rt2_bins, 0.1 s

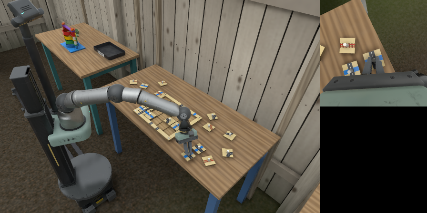R 651 -464 832, 3 -42 -91, -100 -7 0, 10. Base. Camera 285 -1169 1809, 22 74 -64, 96 -28 0

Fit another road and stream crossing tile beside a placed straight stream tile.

0 123 138 136 128 128 115 254 128 128 128
